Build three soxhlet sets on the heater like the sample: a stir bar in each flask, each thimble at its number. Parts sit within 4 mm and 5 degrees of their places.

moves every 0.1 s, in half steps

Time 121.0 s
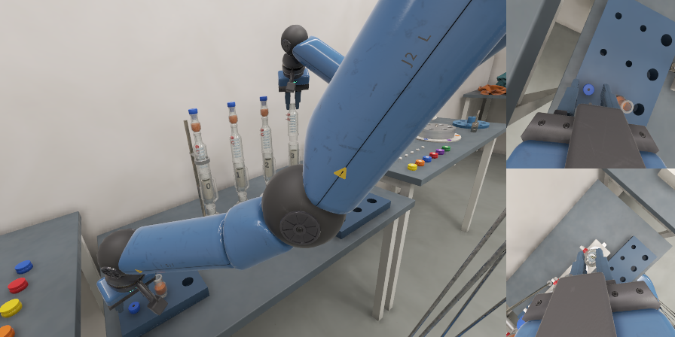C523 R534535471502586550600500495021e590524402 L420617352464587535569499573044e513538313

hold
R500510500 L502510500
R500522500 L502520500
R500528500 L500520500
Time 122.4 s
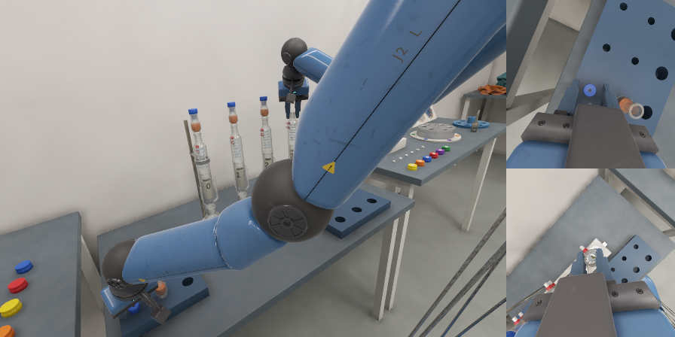C523 R534543471503586550600500494028e592526401 L420622352464587535569499573044e510536314

hold
hold
hold
R502488500 L500492500
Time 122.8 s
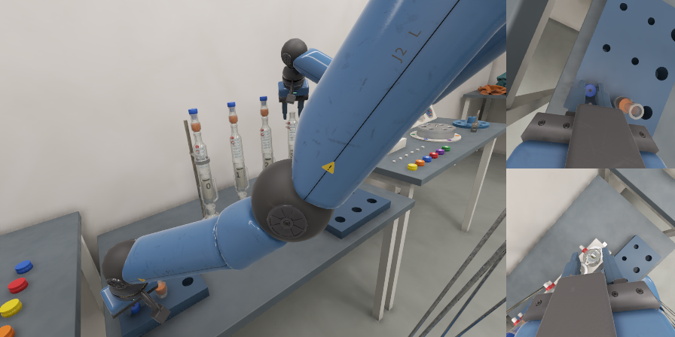C523 R534544471503586550600500494042e592526401 L420622352464587535569499573022e510536314

R502472500 L500478500
R504460498 L506460502
R512458497502498500500 L512444507498500502500
R533468492508494499500 L521434514
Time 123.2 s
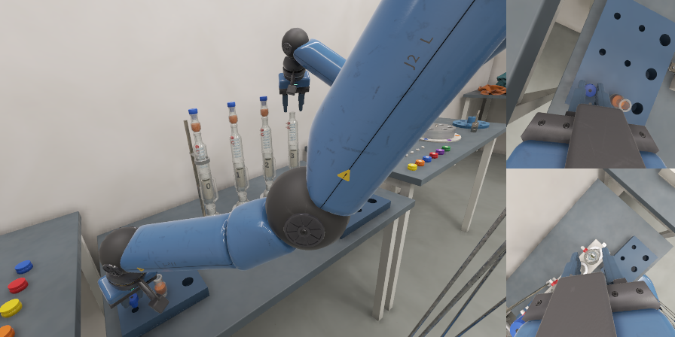C523 R534537471502586550600500495042e591525402 L420616353464587534569500573022e516539313

R561488488514490499500 L537430523500500500500
R577516487518486499500 L544438529
R581542492522484500500 L546454531
R575562495522484502500 L538476525
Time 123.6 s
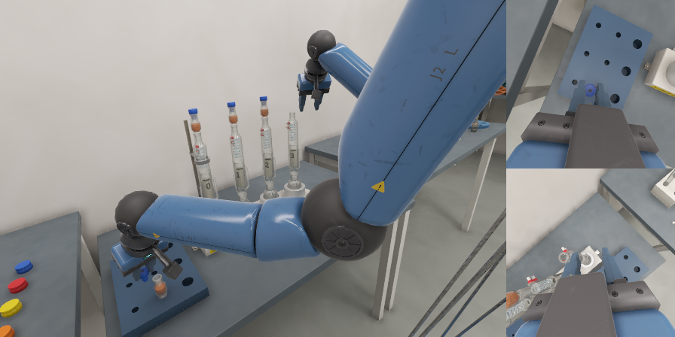C523 R548537469498580560600500504042e606537393 L428602358463587534568501573022e526543312

R564574497520486501500 L527496518
R556576498518486501500 L513506511
R550570500518488503500 L504512504
R540558499514490503500 L500508500
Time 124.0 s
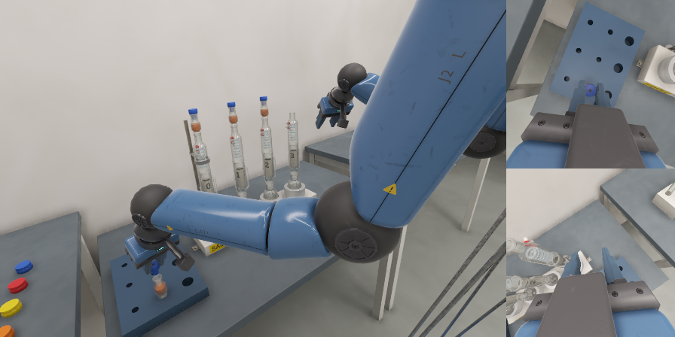C523 R562553468489570571599500515042e626547379 L433601361463587534568500573022e529544312

R530542498510494501500 L500502500
R520528499506496500500
R510516501504496500500
R504508500
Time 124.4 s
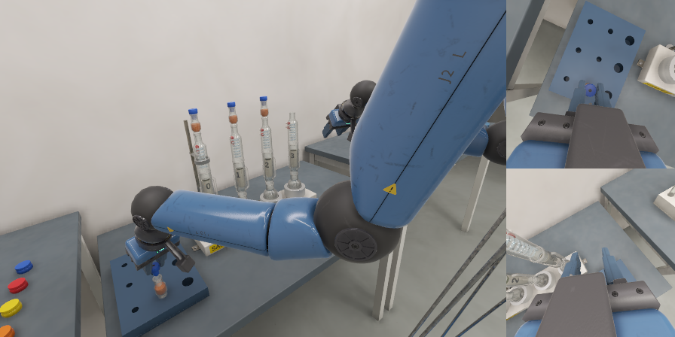C523 R568562468485565575598500520042e634548373 L433602361463587534568500573022e529544312

R502504500
hold
hold
hold
L500510498
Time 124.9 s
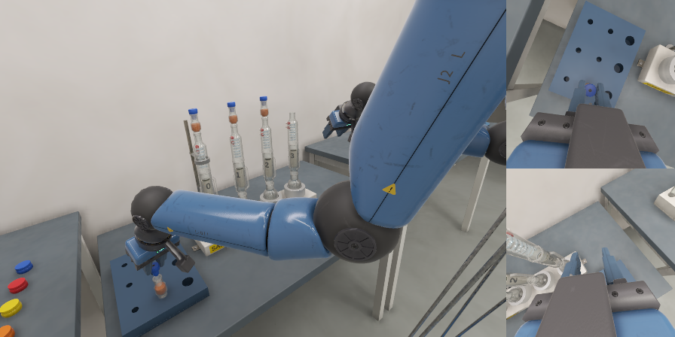C523 R568563468484564575598500520042e634548373 L433602361463587534568500573022e529544312

L500524498
L500532498
L500534500
L502530498
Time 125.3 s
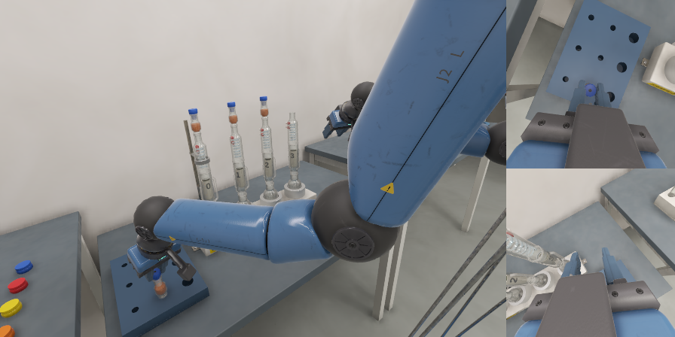C523 R568562468484564575598500520042e634548373 L433607361463586534568500573022e528544313

L502526498
hold
hold
hold
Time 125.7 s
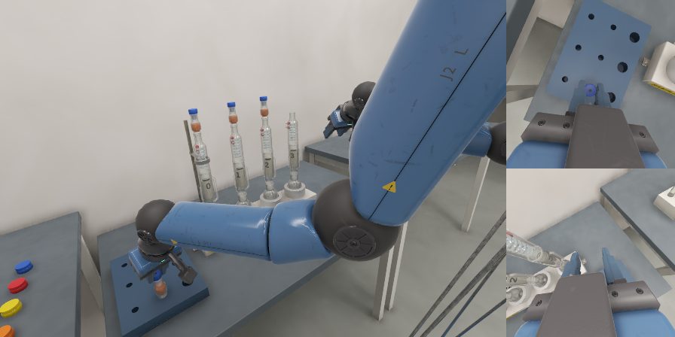C523 R569562468484564575598500520042e634548373 L433608361462586535568500573022e528544313

L502502498
L504482498
L502460502
L508446507
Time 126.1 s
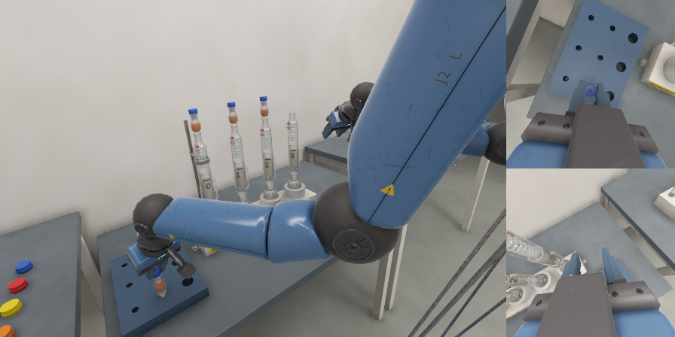C523 R568563468484564575598500520042e634548373 L433605361463587534568500573022e529544312

L525444522
L539444539
L552444554
L562442562
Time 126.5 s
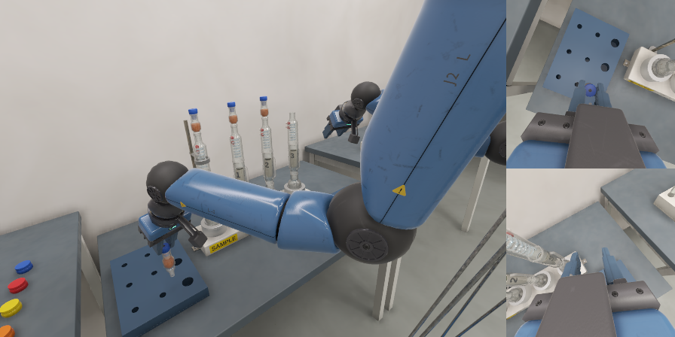C523 R568562468484564575598500520042e634548373 L441591369463587534568501573022e534546313

L566444565
L566444565
L566442565
L566442565
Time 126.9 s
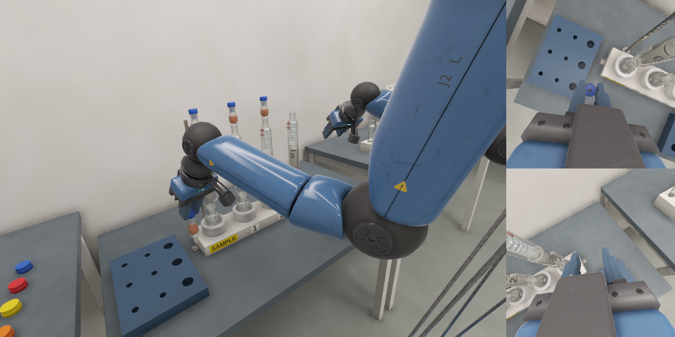C523 R568563468484564575598500520042e634548373 L454580382463587534568501573022e538546315

L566444565500500498500
L565444567
L563444567
L565444567
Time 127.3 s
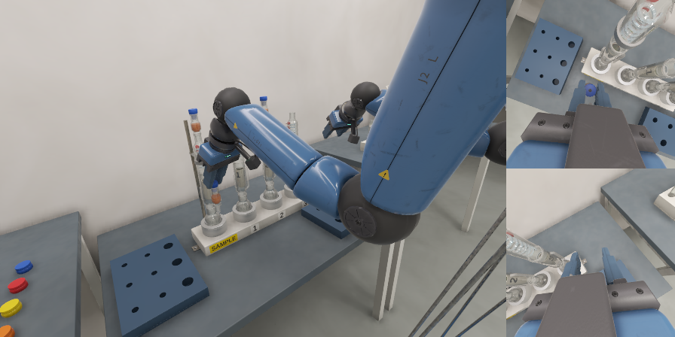C523 R568563468484564575598500520042e634548373 L469568396463587533568500573022e539545321

L565442567
L566444565
L565444567
L565444567500498500500
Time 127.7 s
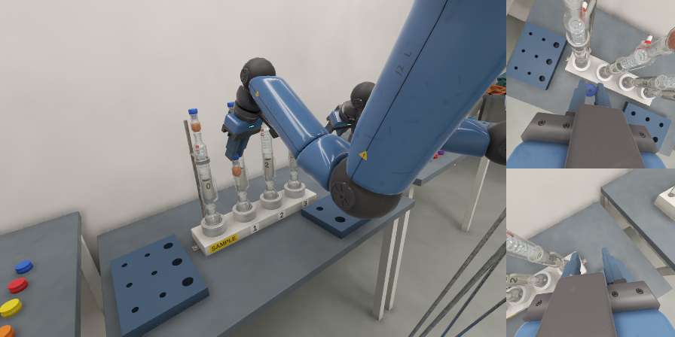C523 R568562468484564575598500520042e634548373 L485553413464587534568500573022e539542332

L563444567
L563442569
L563444569
L563446569
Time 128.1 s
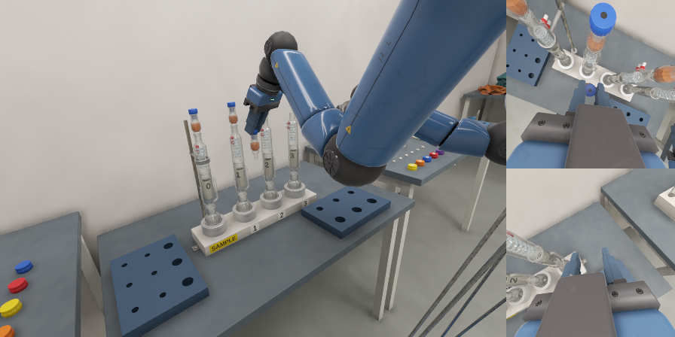C523 R568563468484564575598500520042e634548373 L499541428463587533567500574022e541536346

L563446571
L563446571
L561446572
L559448574
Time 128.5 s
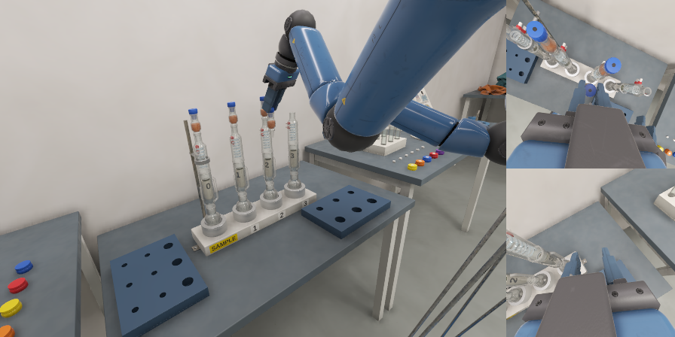C523 R568563468484564575598500520042e634548373 L512531442463587533567501574022e545526362

L559450576502502500500
L559452576
L555456574
L551462568
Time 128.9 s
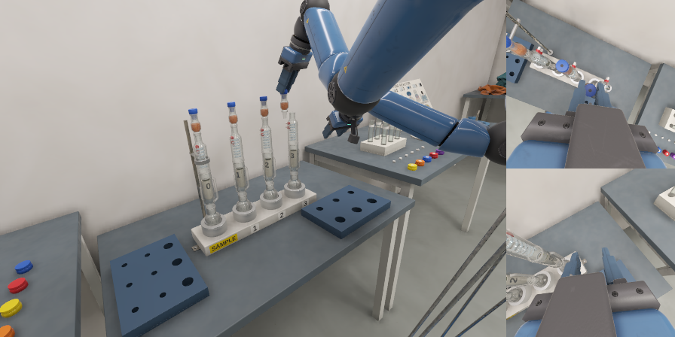C523 R568563468484564575598500520042e634548373 L526519461463587533568501574022e551512375

L540472553
L525484538502502500500
L515496521
L507504511
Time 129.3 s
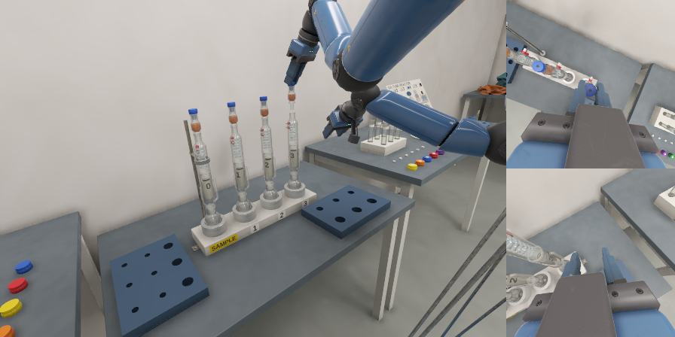C523 R568563468484564575598500520042e634548373 L533515470463587534568500573022e555504381

hold
hold
hold
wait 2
L498510500
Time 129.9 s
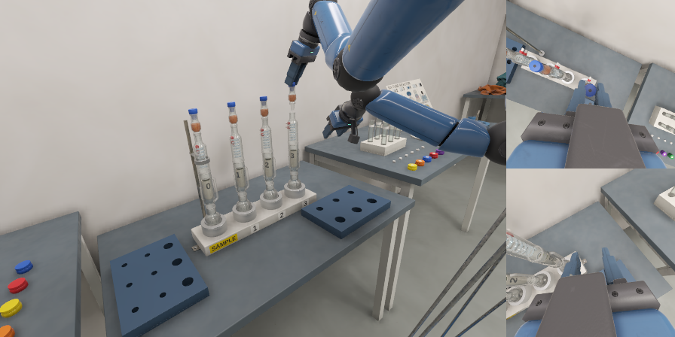C523 R568563468484564575598500520042e634548373 L533516471463587534568500573022e555504381

L498520500
L500528500
L500528500
L500522500
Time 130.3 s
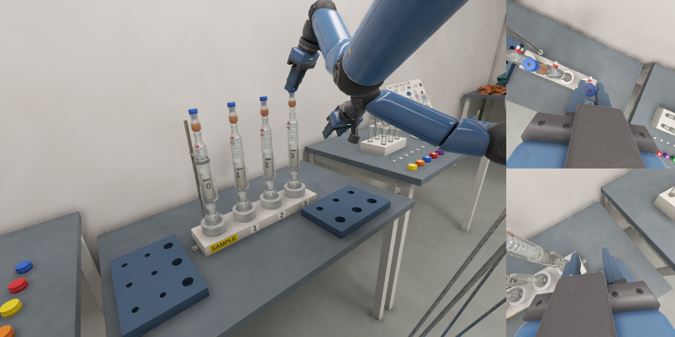C523 R568563468484564575598500520042e634548373 L533520471463587534568500573022e555506379

L500514500
hold
L500502498
hold
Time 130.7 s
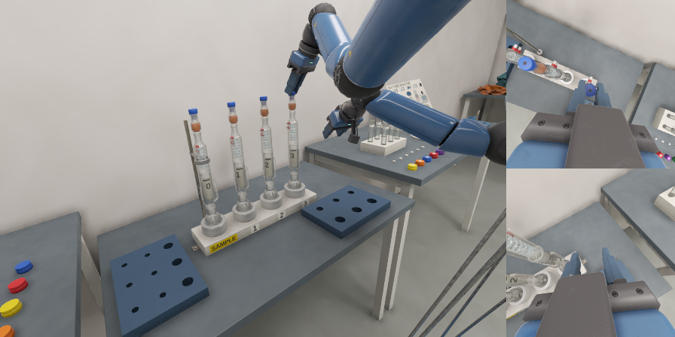C523 R568562468484564575598500520042e634548373 L533523471463586534568500573022e555507379

hold
L500502500498500500522
hold
hold
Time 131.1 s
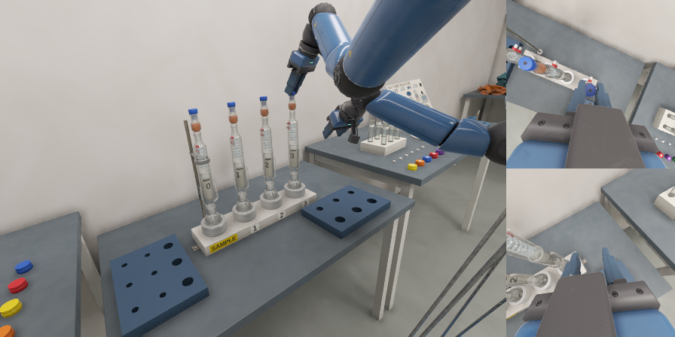C523 R568563468484564575598500520042e634548373 L533523471463587534568500573024e555507379

hold
L500498500
hold
L500496500
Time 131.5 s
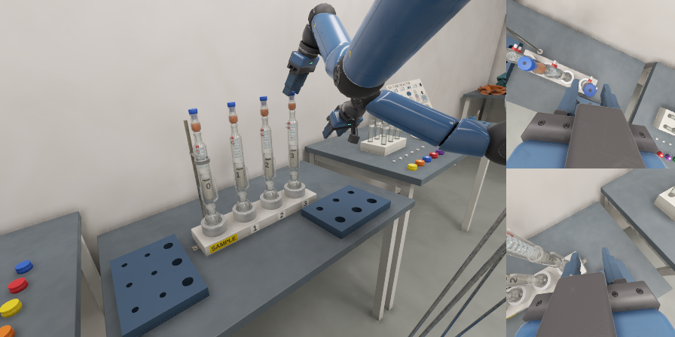C523 R568563468484564575598500520042e634548373 L533523471463587534568500573044e555507379

L500484500
L500470496500502500500
L501462486504504502500
L502462470508506507500
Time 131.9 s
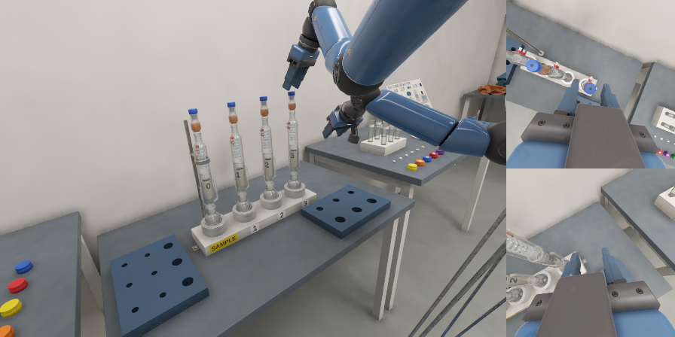C523 R568563468484564575598500520042e634548373 L533519470464586535569500572044e555506379

L506462450511512513500
L507464432515516515517
L507466424519518517500
L507466424519520517540
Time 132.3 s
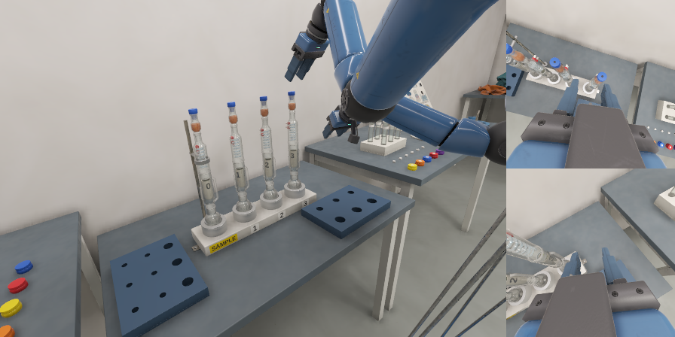C523 R568563468484564575598500520042e634548373 L534511458460579547576500565045e557519369

L507468432517518513540
L506474444515514511528
L505482460511510509500
L504488474508506507500
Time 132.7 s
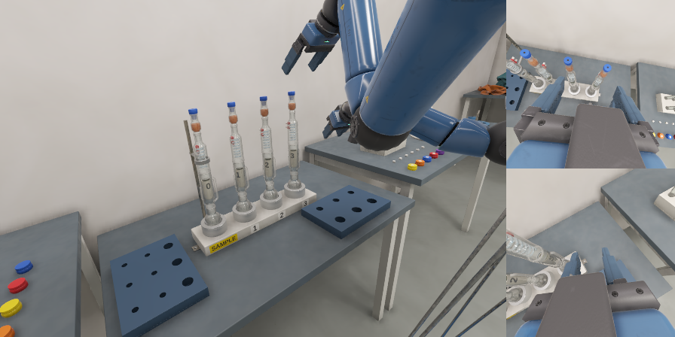C523 R568562468484564575598500520042e634548373 L535504444460567563584500554094e557529359

L503492484504504502500
L503496490502502502500
hold
hold
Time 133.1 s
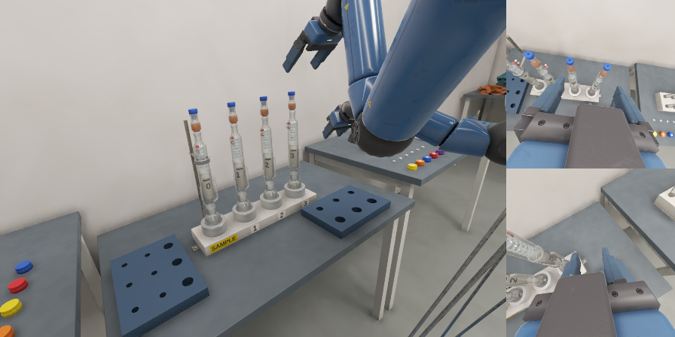C523 R568563468484564575598500520042e634548373 L536503441459564565585501553094e558530357

L500498500
hold
hold
hold
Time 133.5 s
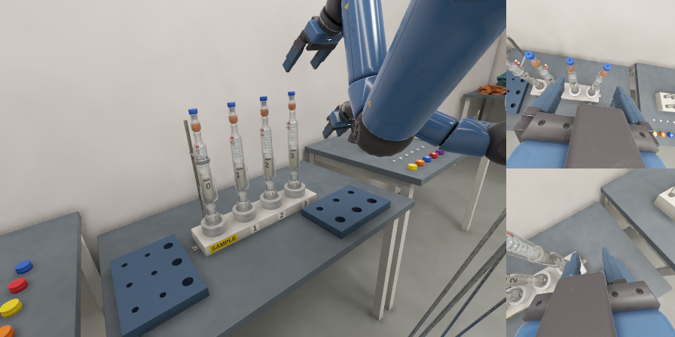C523 R568563468484564575598500520042e634548373 L536502441459564565585501553094e558530357

hold
hold
hold
hold
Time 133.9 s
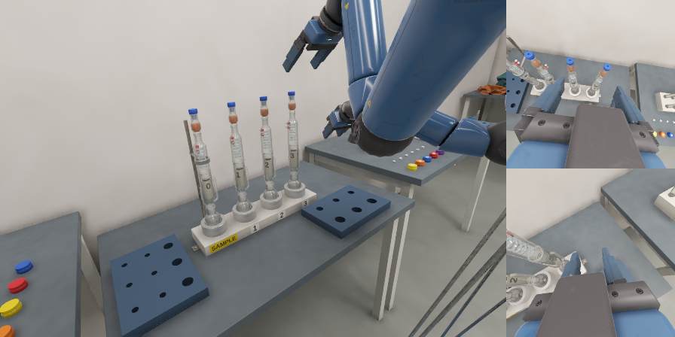C523 R568563468484564575598500520042e634548373 L536502441459564565585501553094e558530357

hold
hold
hold
hold
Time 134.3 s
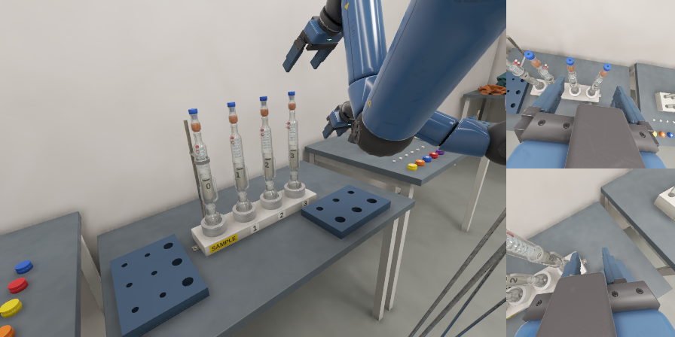C523 R568563468484564575598500520042e634548373 L536502441459564565585501553094e558530357

done
